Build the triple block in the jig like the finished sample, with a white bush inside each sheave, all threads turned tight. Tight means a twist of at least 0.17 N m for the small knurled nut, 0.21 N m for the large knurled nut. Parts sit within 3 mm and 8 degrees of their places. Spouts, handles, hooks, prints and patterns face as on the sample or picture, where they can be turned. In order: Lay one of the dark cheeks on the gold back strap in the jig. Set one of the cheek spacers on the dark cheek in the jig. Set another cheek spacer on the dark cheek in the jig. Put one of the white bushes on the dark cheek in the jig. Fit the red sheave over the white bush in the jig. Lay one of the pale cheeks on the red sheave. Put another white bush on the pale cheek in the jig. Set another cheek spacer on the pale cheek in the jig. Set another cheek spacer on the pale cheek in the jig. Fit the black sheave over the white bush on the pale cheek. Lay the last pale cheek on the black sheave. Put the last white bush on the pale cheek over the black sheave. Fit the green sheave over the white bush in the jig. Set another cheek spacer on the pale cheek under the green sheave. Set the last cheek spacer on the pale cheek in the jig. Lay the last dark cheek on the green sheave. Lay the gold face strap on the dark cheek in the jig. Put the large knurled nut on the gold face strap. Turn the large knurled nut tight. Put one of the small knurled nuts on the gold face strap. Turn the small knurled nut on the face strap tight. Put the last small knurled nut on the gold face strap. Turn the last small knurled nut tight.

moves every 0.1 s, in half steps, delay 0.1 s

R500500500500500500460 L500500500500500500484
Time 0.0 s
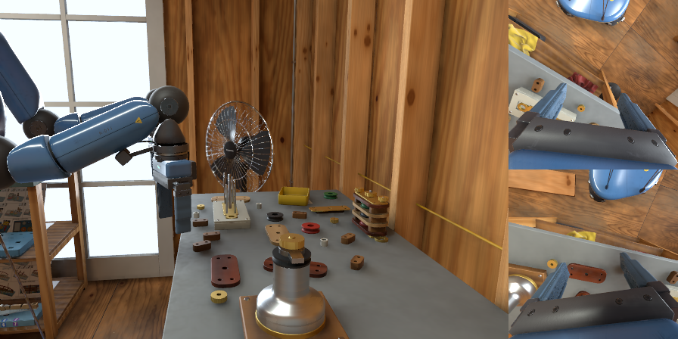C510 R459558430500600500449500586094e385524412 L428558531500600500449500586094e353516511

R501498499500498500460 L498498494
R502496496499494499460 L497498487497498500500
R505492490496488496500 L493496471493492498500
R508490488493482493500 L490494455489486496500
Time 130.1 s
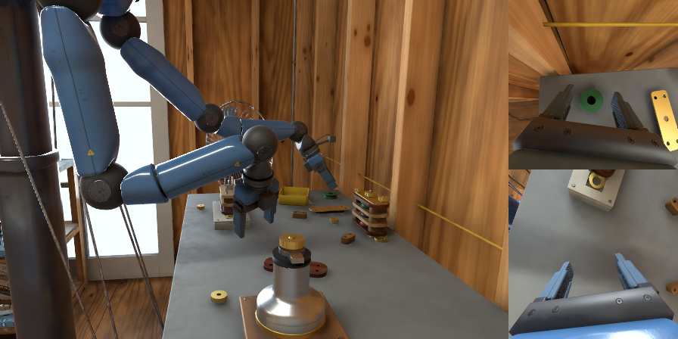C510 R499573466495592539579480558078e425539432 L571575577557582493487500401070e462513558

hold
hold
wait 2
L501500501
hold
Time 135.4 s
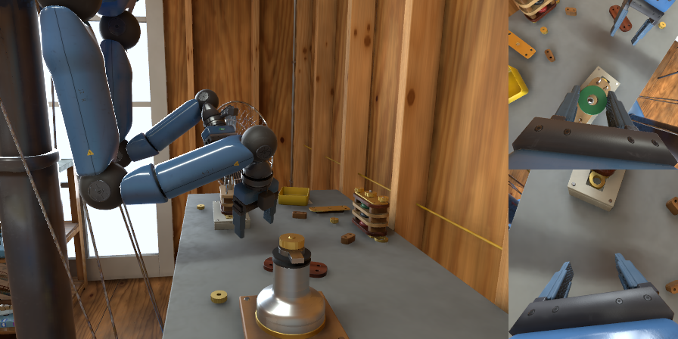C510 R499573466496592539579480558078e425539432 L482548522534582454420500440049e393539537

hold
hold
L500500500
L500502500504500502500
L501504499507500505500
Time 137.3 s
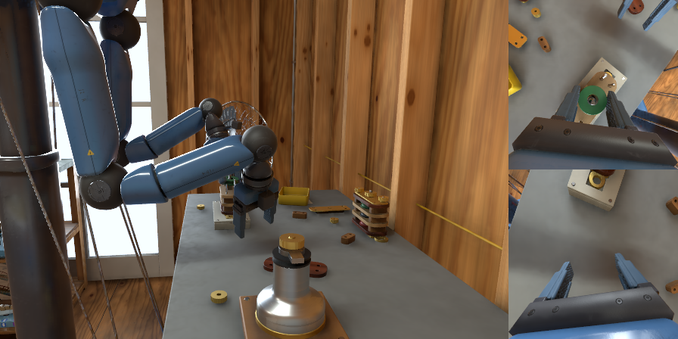C510 R499573466496592539579480558078e425539432 L483558522530587461420500440049e393539537

L497504503
L497502503
L499504501496500498500
L499506501495500497500
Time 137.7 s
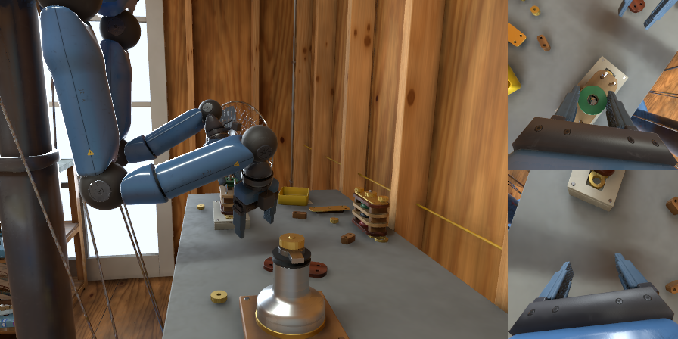C510 R499573466495592539579480558078e425539432 L482559523530587461420500440049e392539537

L499508501493498495500
L500508500492498494500
L500508500493500493500
L500510500496500496500
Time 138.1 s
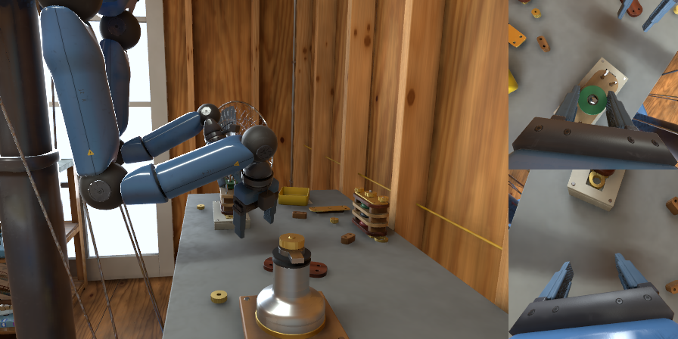C510 R499573466495592539579480558078e425539432 L482561523534583456421500439049e388538536

L500510500496500498500
hold
hold
L500498500500500500510
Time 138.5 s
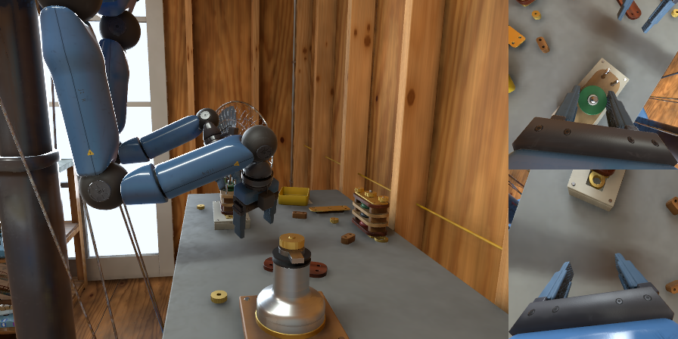C510 R499573466495592539579480558078e425539432 L482562523535582454421500439049e387538535

hold
hold
hold
hold
hold
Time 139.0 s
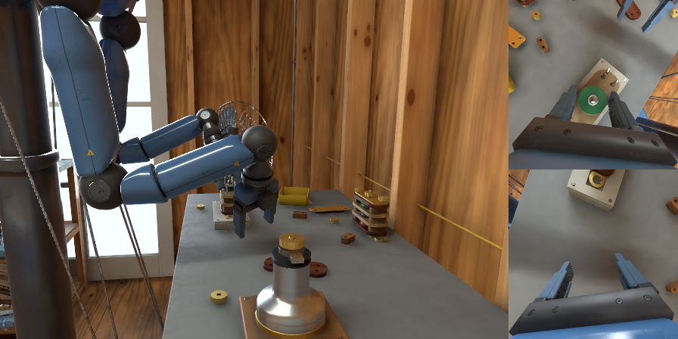C510 R499573466496592539579480558078e425539432 L482562523535582454421500439059e387538535

L500492500
L500480500
L500460500
L503446497500500500506
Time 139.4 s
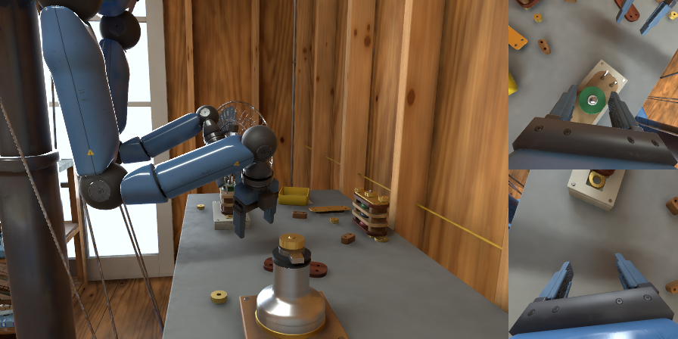C510 R499573466496592539579480558078e425539432 L482559523535582454421500439059e388538535

L519442486
L544450472
L572482455500498500500
R500500500 L594514441500496500500
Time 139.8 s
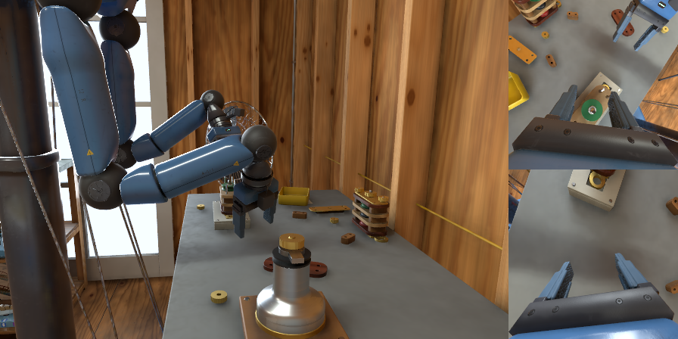C510 R499573466496592539579480558078e425539432 L492548517535582455421500439065e402539538

L600532435500494500500
L600538435499494499500
L599538437499494499500
L599538437500492497500
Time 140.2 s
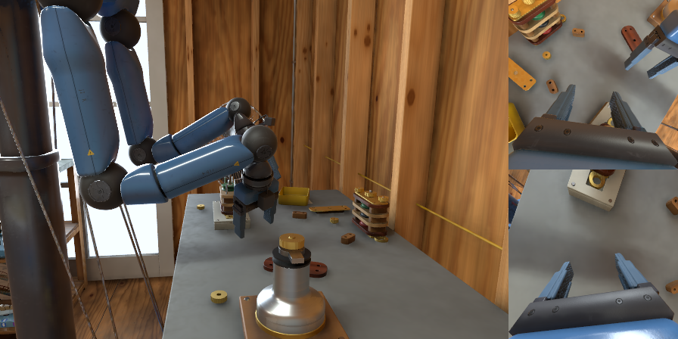C510 R499573466496592539579480558078e425539432 L511555504536582456423499436065e414538537

L600540438500492497500
L600542438500494500500
L600540438500494500500
L597540438500494497500
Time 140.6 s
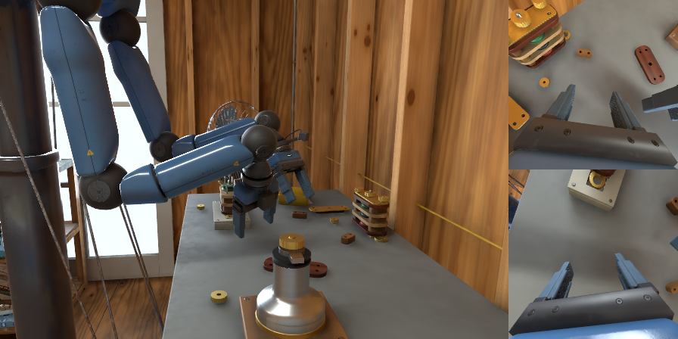C510 R499573466496592539579480558078e425539432 L534564490538582458426499432065e432534532

L591538443500494497500
L582532448
L568526459500496500500
L552522468
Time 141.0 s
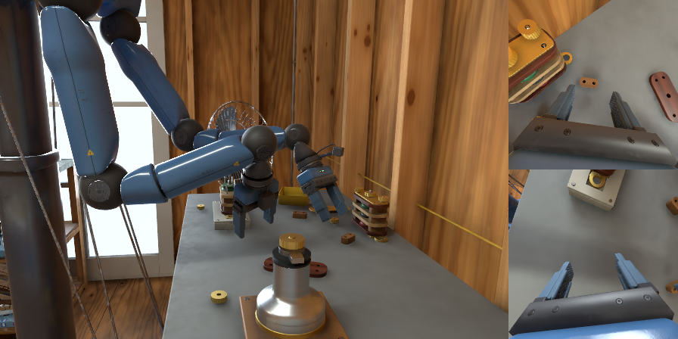C510 R499573466496592539579480558078e425539432 L553571477540582459429500430065e451524524

L534516481
L519508488
L507504496
hold
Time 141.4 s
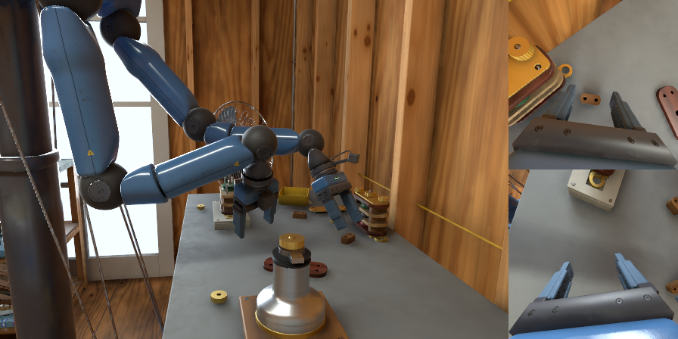C510 R499573466495592539579480558078e425539432 L560574473540582459429500429065e460515520

hold
L500500500
hold
L500500500
L500504500
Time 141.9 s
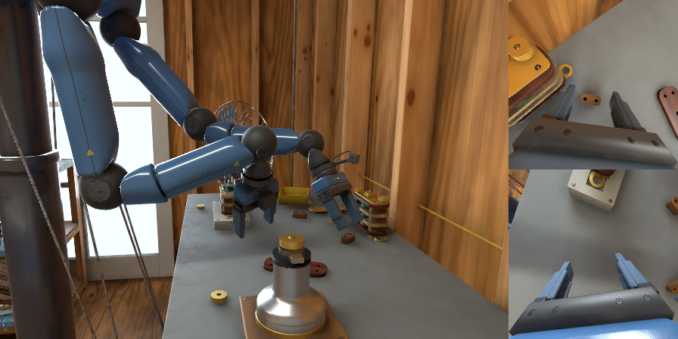C510 R499573466495592539579480558078e425539432 L560574473541582460429500429065e460515520

L501510501
L501518501
L501524501
L500530500
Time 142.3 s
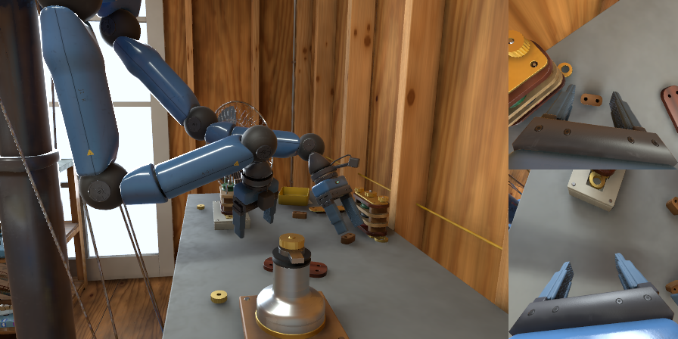C510 R499573466496592539579480558078e425539432 L560578473540582459429500429065e461515520

L499528501
L499520501
L500512500
L500506500500498500500
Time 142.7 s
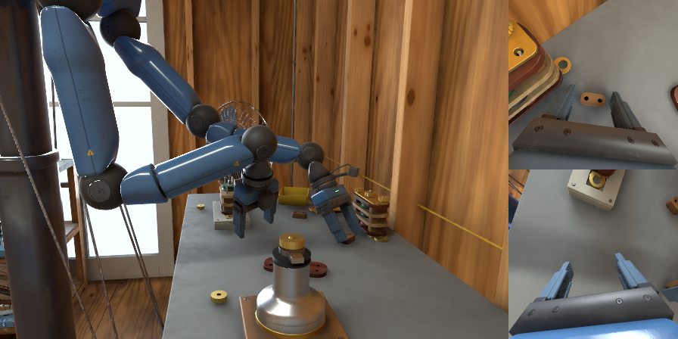C510 R499573466495592539579480558078e425539432 L560583473541582459429500429065e463513520

hold
hold
L499498499500500500469
hold
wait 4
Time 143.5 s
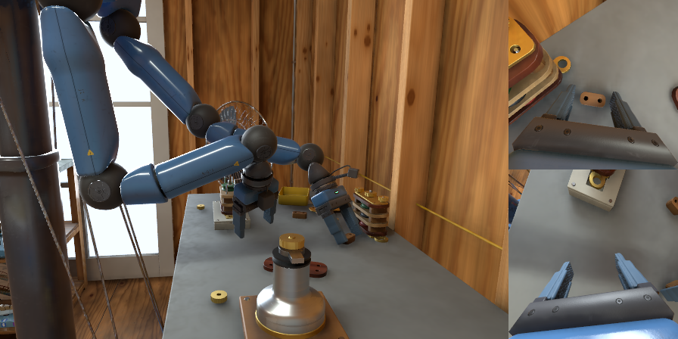C510 R499573466495592539579480558078e425539432 L560583473541582460430500429065e463513519

hold
hold
hold
hold
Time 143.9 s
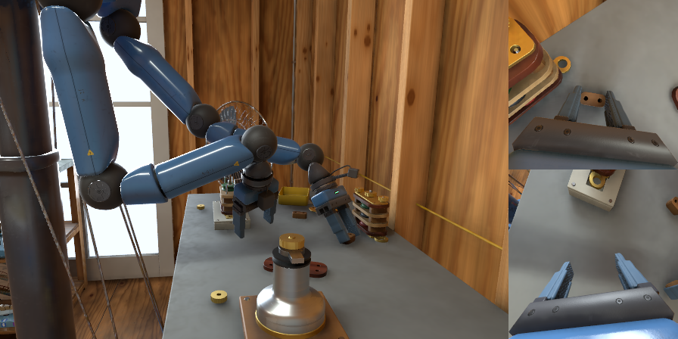C510 R499573466495592539579480558078e425539432 L560583473541582460430500429043e463513519

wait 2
L500492500
L499484501
L491472505500502500500
L482462510500506500500
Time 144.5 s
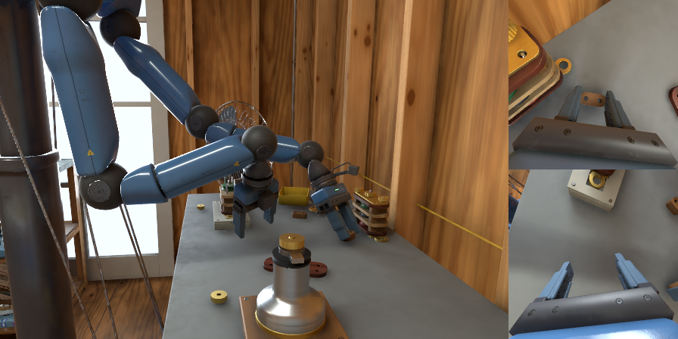C510 R499573466495592539579480558078e425539432 L560580474541582460430500429043e461515520

L465458523501512501500
L447458536500516503500
L431460545500522503500
L421462549501526504500
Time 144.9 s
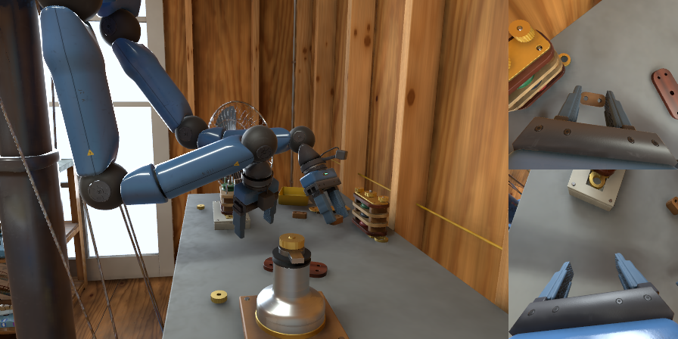C510 R499573466495592539579480558078e425539432 L549570481535582455422500438043e450524526

L423466549501524504500
L432472544501520504500
L445480535500514503500
L459486526500510503500
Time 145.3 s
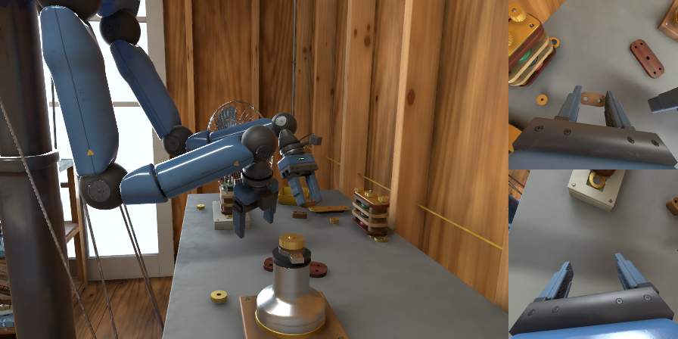C510 R499573466495592539579480558078e425539432 L535564490527583452414498449043e443529531

L472490517
L484494512
L493496507
hold
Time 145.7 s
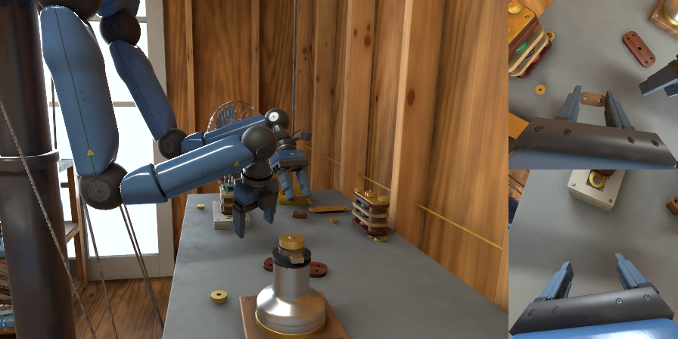C510 R499573466495592539579480558078e425539432 L529562493525584451412498452043e438531533

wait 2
R500496500 L499496499
R500484500e500484500 L499484499e500484500
R500466500e500466500 L500468500e500466500
R500454500e500458500 L500454500e500458500
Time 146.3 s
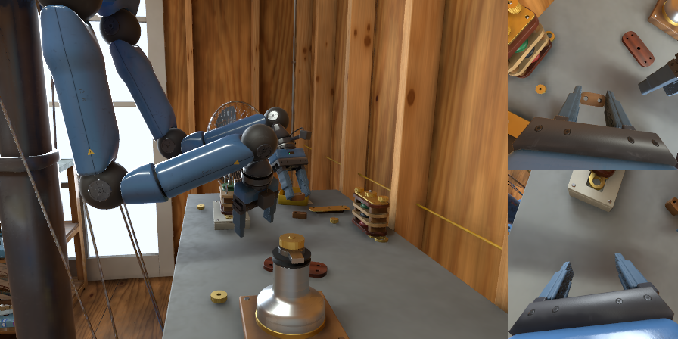C510 R499570466495592539579480558078e425535432 L529560493524584451412497452043e438528533

R497448500e503458500 L499448501e503458500
R499450501e503460500 L500452500e501458499
R500458500e503460500 L500458500e500460500
R500462500e500460500 L500462500e500460500
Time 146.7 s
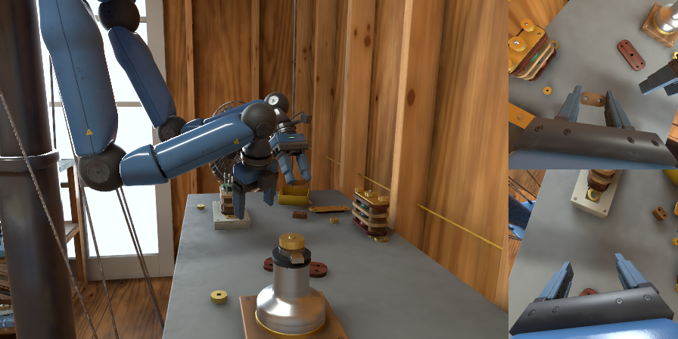C510 R499559466496592539579480558078e425526433 L529549493525584451412498452043e438519533

R500462500e500460500 L500462500e500460500
R500468500e499460499 L500468500e497460500
R500482500e497468500 L499480499e496470501
hold
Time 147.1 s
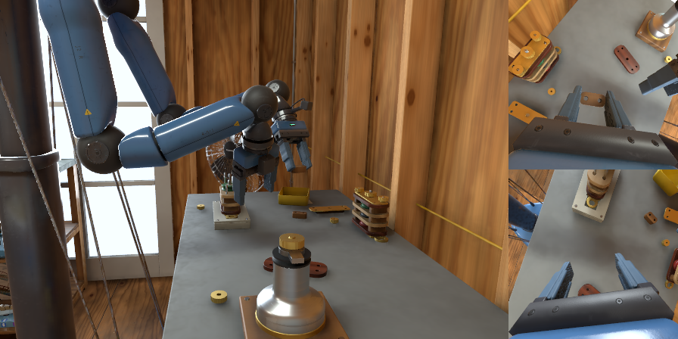C510 R499552466496592539579480558078e425518432 L529541493524584451412497452043e438510533

L500500500
hold
hold
L499498501
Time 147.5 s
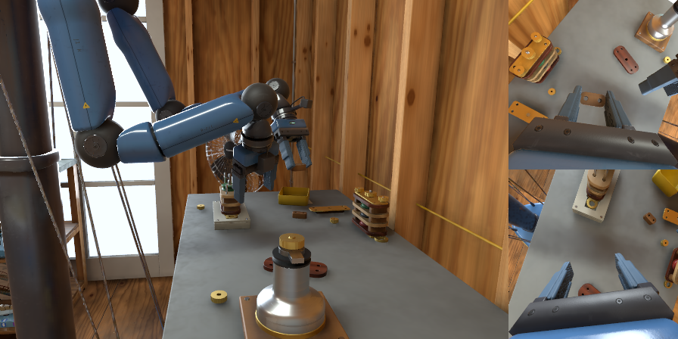C510 R499552466495592539579480558078e425518432 L529541493524584451412497452043e438510533

L491500502500502500500
L483502505
L470504508499504499500
L455506513499510499500
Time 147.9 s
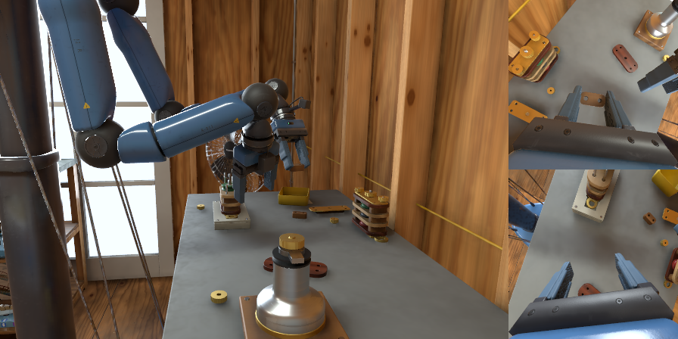C510 R499552466495592539579480558078e425518432 L527542494524584451412498453043e435512534

L438510518499516499500
L424512522499520499500
L409514524499526499500
L401516527499530499500
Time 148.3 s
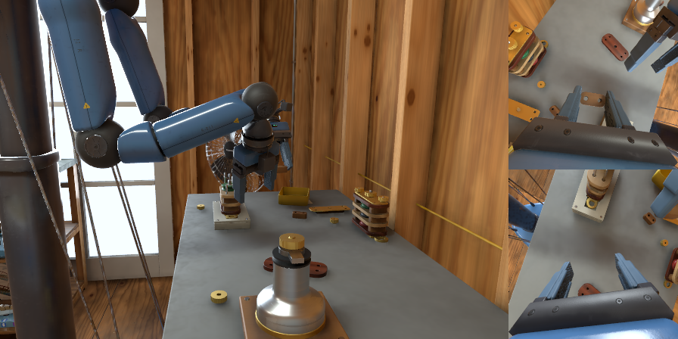C510 R499552466495592539579480558078e425518432 L512544498519583447406499465043e422516536

L406516524499528499500
L418514522499524499500
L434512519499516499500
L449508515499510501500
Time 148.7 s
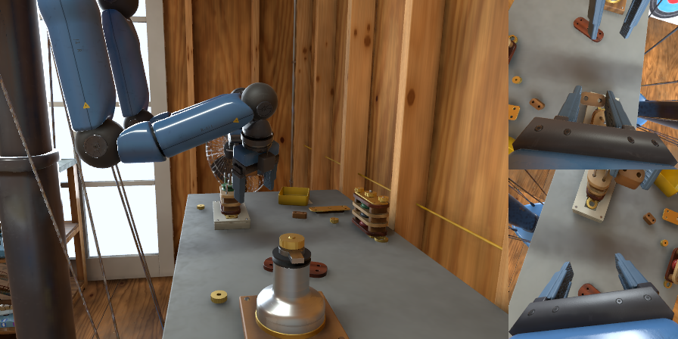C510 R499552466496592539579480558078e425518432 L494547503510582444402500483043e410518538

L465506509500508500500
L481504506500504500500
L491502502
hold
